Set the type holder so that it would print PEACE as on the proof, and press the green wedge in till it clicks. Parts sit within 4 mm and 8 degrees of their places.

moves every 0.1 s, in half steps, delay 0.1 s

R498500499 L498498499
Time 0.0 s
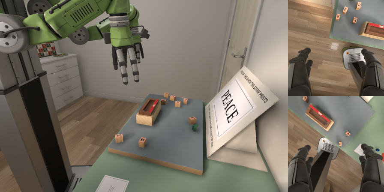C524 R484536387505599510535507407126t518426647i518574647m482574647r482426647e412503366 L492546497514599498485500401126t518574647i518426647m482426647r482574647e417509468

hold
Re500498500 Le503514502
hold
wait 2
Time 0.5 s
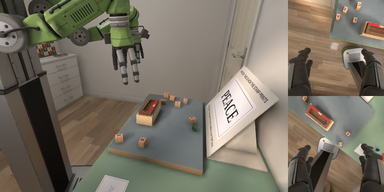C524 R484536387504599510535507407126t518426647i518574647m482574647r482426647e412503366 L492546497514599498485500401126t518574647i518426647m482426647r482574647e418510468

hold
B500501498
B501504488
R497498501 B502509471
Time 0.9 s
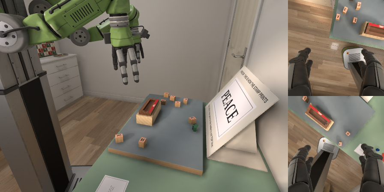C524 R484536386504599510535507406126t518426647i518574647m482574647r482426647e412503366 L492546497514599498485500401126t518574647i518426647m482426647r482574647e418510468

B504515453
B505519440
B506522432
L500502504 B506522431
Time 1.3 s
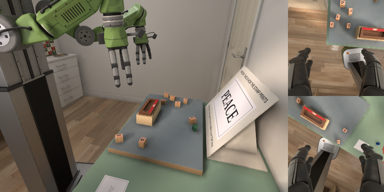C524 R481536380506599509521508403126t518426647i518574647m482574647r482426647e407503369 L504546488513599496471500404126t518574647i518426647m482426647r482574647e425510470

B506520435
B505517445
B503512461
B502506480
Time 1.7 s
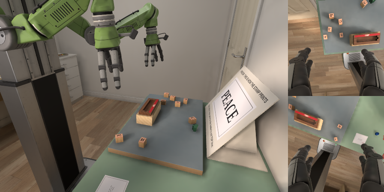C524 R476536374507599508504507400126t518426647i518574647m482574647r482426647e401503376 L518546476512599493455500411126t518574647i518426647m482426647r482574647e437510471

hold
hold
hold
hold
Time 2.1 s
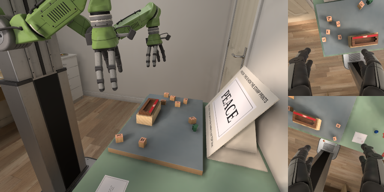C524 R475536372507599508502507400126t518426647i518574647m482574647r482426647e400503377 L519546474512599493453500412126t518574647i518426647m482426647r482574647e439510471

hold
L507510504501508503500t500499500i500501500m500501500r500499500
L516522505502518504500t500493500i500507500m500507500r500493500
L526536504506532509500t500488500i500512500m500512500r500488500
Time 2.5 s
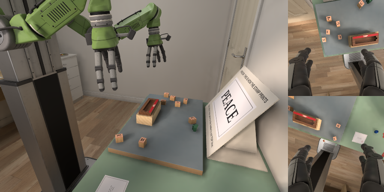C524 R475536372507599507502507400126t518426647i518574647m482574647r482426647e400503377 L521548475510599493448500414126t518571647i518429647m482429647r482571647e442511471

L535544505510546511500t500489500i500511500m500511500r500489500
L542552505511556512500t500492500i500511500m500511500r500489500
L542554507514562511500t500494500i500511500m500511500r500489500
L541554506517564511500t500495500i500511500m500511500r500489500
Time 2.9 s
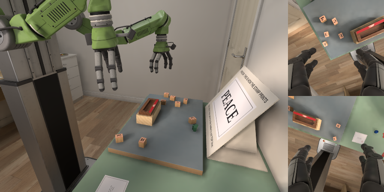C524 R476536372507599508502507400126t518426647i518574647m482574647r482426647e400503377 L528559476500600499421499439098t518558647i518444647m482444647r482556647e454514472

L537552504518566509500t500495500i500511500m500511500r500489500
L535550505519566507500t500493500i500511500m500511500r500489500
L535550505520566503500t500492500i500511500m500511500r500489500
L535550505521564501500t500491500i500511500m500511500r500489500
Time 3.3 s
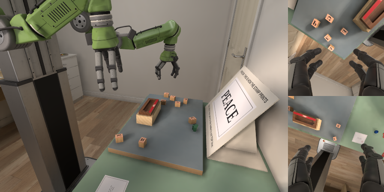C524 R476536372507599507502507400126t518426647i518574647m482574647r482426647e400503377 L535568477496599511403499475079t518551647i518456647m482456647r482544647e461517471

L536552503520566498500t500491500i500512500m500512500r500488500
L535556505521566497500t500491500i500512500m500512500r500488500
L534560507520564494500t500491500i500505500m500505500r500495500
L527560505519560493500t500489500i500506500m500506500r500494500
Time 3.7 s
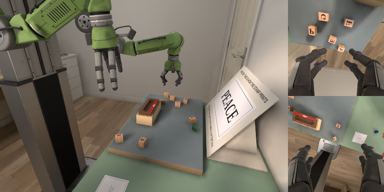C524 R476536372507599507502507400126t518426647i518574647m482574647r482426647e400503377 L543580479504597525402499520054t518540647i518470647m482470647r482530647e464522468

L521558504515552491500t500488500
L511550502510536492500t500493498i500514497m500514497r500486497
L504536500506518494500t500498500i500501500m500501500r500499500
L500518500502508497500t500498500i500498500m500498500r500502500
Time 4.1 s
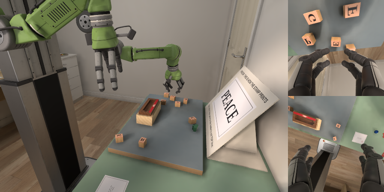C524 R475536372507599508502507400126t518426647i518574647m482574647r482426647e400503377 L548591480516594530413499549033t518528646i518478646m482478646r482521646e461526468

L498506499
hold
hold
hold
hold
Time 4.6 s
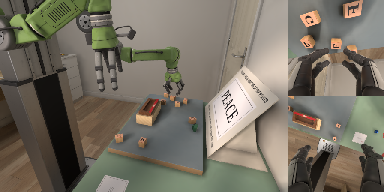C524 R475536372507599508502507400126t518426647i518574647m482574647r482426647e400503377 L548593479518594531414500551036t518526647i518474646m482474646r482526646e460527468

L497498501
L497496501
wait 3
L498512499
L498524499501498498500
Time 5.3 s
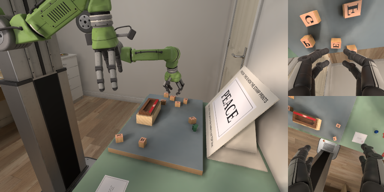C524 R475536372507599508502507400126t518426647i518574647m482574647r482426647e400503377 L548592480518594531414500551036t518526647i518474646m482474646r482526646e460527468

L497530498
L497526498
L498516499
hold
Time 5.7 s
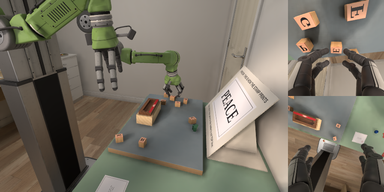C524 R476536372507599508502507400126t518426647i518574647m482574647r482426647e400503377 L548598479518593531413500550036t518526647i518474646m482474646r482526646e460528467

hold
L497498501
Lt500497500i500502500m500502500r500498500
Lt500495500i500505500m500505500r500495500
Lt500495500
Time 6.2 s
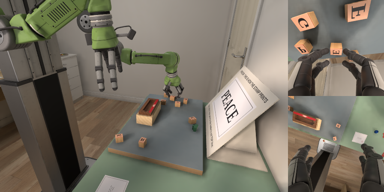C524 R475536372507599508502507400126t518426647i518574647m482574647r482426647e400503377 L548599479518593531414500550031t518523647i518476646m482476646r482524646e461528467

Lt500496500i500505500m500505500r500495500
Lt500493498i500510497m500510497r500490497
Lt500484494i500523491m500521491r500479491
L498496499t500480491i500528487m500525488r500475488
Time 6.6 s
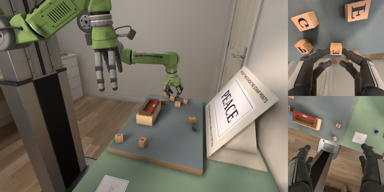C524 R475536372507599508502507400126t518426647i518574647m482574647r482426647e400503377 L548599479518593531414500550026t518520647i518479646m482484645r482516645e461528467

L498482499500502500500t500484493i500523490m500513494r500487494
L498466499500506500500t500485495i500521493m500504500r500496500
L494454499500524500500t500488496i500517494m500501501r500499501
L489450495500544500500t500490497i500515495m500499501r500501501
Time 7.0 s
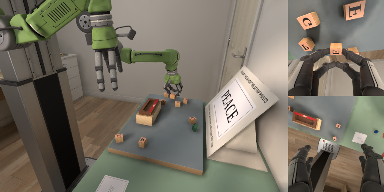C524 R476536372507599508502507400126t518426647i518574647m482574647r482426647e400503377 L548594479519593531415500553024t518520646i518479646m482494642r482506642e460528468

L481450488500560500500t500492498i500512497m500496502r500504502e451514507
L477454481500568500500t500494498i500509498m500494502r500506502e448514508
L472464473500570500500t500495498i500507498m500493502r500507502e447512505
L470474469500570500500t500496499i500506499m500494502r500506502e452506505
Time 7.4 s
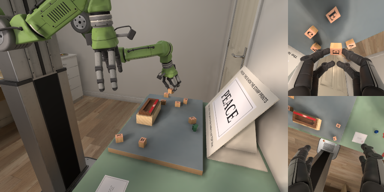C524 R475536372507599508502507400126t518426647i518574647m482574647r482426647e400503377 L544585476530593520445500584026t518520647i518479647m482489644r482511644e450530469

L468484468500570500500t500497499i500505499m500495502r500505502e455506505
L468490468500570500500t500495499i500507498m500499501r500501501e460504504
L468494468499570502500m500501500r500499500e466504502
L468496468499570502500e473502502
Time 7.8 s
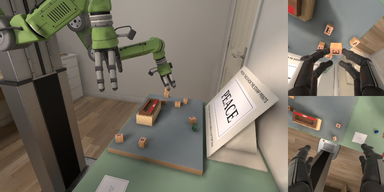C524 R475536372507599508502507400126t518426647i518574647m482574647r482426647e400503377 L538582469536593503491500600026t518520647i518478647m482484646r482516645e440531470

L467498470500570500500i500506499m500499500r500501500e477502502
L470498469500572500500t500496499i500505499m500498500r500502500e483502501
L470496469500572500500t500497499i500504499e493500500
L470496469500570500500m500498501r500502501e500500500
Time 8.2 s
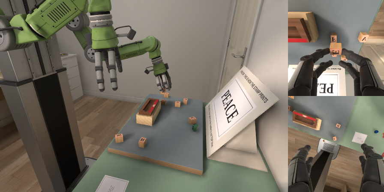C524 R475536372507599508502507400126t518426647i518574647m482574647r482426647e400503377 L532581462533593486540500592026t518520647i518478647m482484645r482516645e435532470

L470496469500570500500i500504499m500498501r500502501e504500500
L471498468500570500500i500505498m500499500r500501500e509500501
L471496468499570502500e516498501
L469496467499570502500e519498500
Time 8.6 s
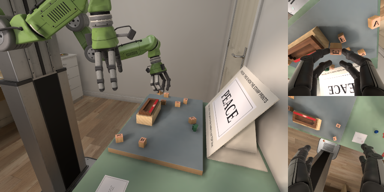C524 R475536372507599508502507400126t518426647i518574647m482574647r482426647e400503377 L526581455522593472579499561027t518521647i518478647m482482646r482518646e435532470

L470496465500570500500t500495498i500507498m500503499r500497499
L468496464500570500500t500493498i500510497m500506498r500494498
L467496463499570502500t500492498i500512497m500507498r500494498
L466498460499570502500r500495499
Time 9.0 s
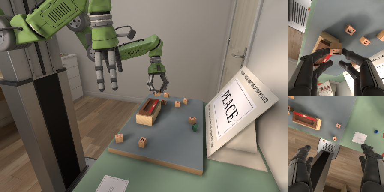C524 R475536372507599508502507400126t518426647i518574647m482574647r482426647e400503377 L519580448506593465599500516026t518520647i518478647m482486644r482514644e438531470

L466500460500564500500t500493498i500510497m500501500r500499500
L467500463500556500500t500495498i500508498m500497501r500502501
L471504470499538502500t500496498i500506498m500495501r500504501
L480508478499522502500t500497499i500505499m500495502r500505502
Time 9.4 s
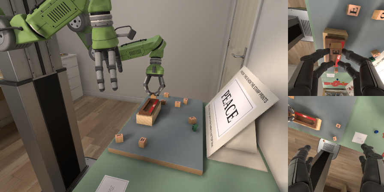C524 R476536372507599508502507400126t518426647i518574647m482574647r482426647e400503377 L512580440491594466596500473026t518520647i518479647m482487644r482512644e442531469

L487506490i500504499m500496501r500504501
Lt500495499i500506498m500499500r500501500
Lm500501500
Li500507498r500499500
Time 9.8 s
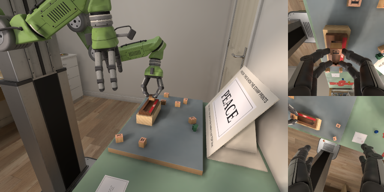C524 R475536372507599508502507400126t518426647i518574647m482574647r482426647e400503377 L510581438488593466595500468026t518520647i518478647m482483645r482516645e442531469

L500500500
L499502497
L499502497t500496499i500505499m500499500r500501500
L498504499t500497499m500498500r500502500
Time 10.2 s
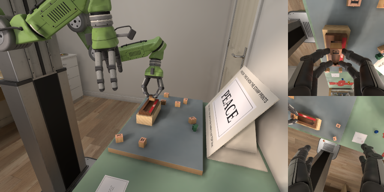C524 R476536372507599508502507400126t518426647i518574647m482574647r482426647e400503377 L511582437488593466595500468026t518520647i518478647m482484645r482516645e442531469

L499506502i500504499
L499510502t500498499i500504499m500498500r500502500
L499512502t500496499i500506499m500501500r500500501
L499514502t500494498i500508497m500503499r500497499
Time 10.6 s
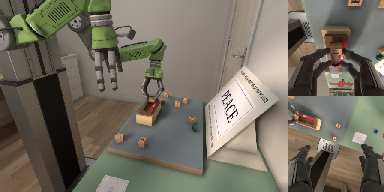C524 R475536372507599508502507400126t518426647i518574647m482574647r482426647e400503377 L511584438488593466595500468027t518521647i518478647m482482646r482517645e442531469

L499514502t500492497i500511496m500506498r500494498
L499508502t500493498i500510497m500504499
L498504503i500509498m500502500r500498500
Lt500496499i500507499m500498501r500502501
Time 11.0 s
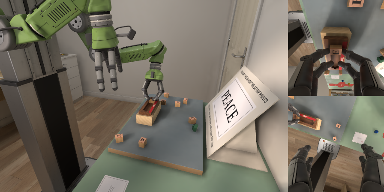C524 R475536372507599508502507400126t518426647i518574647m482574647r482426647e400503377 L511586438488593466595500468026t518520647i518478647m482487644r482512644e442532469

Li500506499m500497501r500504501
Lt500497499i500505499m500496501r500504501
Li500504499r500503501
Lt500498500i500503500
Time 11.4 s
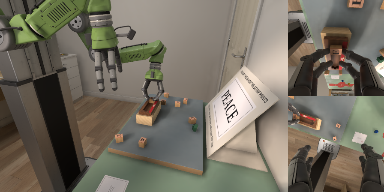C524 R475536372507599508502507400126t518426647i518574647m482574647r482426647e400503377 L511586438488593466595500468026t518520647i518478647m482484645r482516645e442532469

Lt500499500i500501500m500501500r500499500
Lt500501500i500499500
Li500499500m500500499r500500499
Lt500502500i500498500m500498500r500502500
Lt500503500i500497500m500497500r500503500
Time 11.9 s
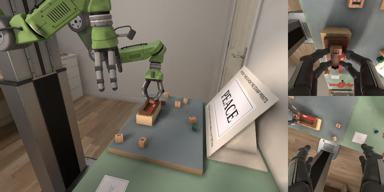C524 R475536372507599508502507400126t518426647i518574647m482574647r482426647e400503377 L511586438488593466595500468028t518521647i518478647m482484645r482516645e442532469

Lt500506500i500493500m500492501r500507501
Lt500512500i500487500m500487501r500513501
Lt500513500i500486500m500488501r500512501
Lt500508500i500488500
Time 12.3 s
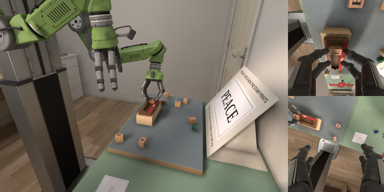C524 R475536372507599508502507400126t518426647i518574647m482574647r482426647e400503377 L511586438488593466595500468039t518528647i518472646m482477646r482523646e442532469

Lt500500499i500493500r500504500
Lt500497500i500503500m500498500
Li500506500
hold
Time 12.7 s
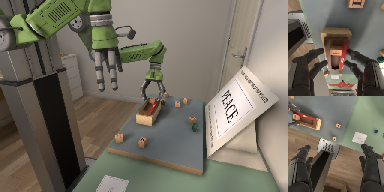C524 R476536372507599508502507400126t518426647i518574647m482574647r482426647e400503377 L511586438488593466595500468055t518533646i518462646m482469646r482531646e442532469

hold
hold
L498496499
L501482498500498500500
L508466495500496500500
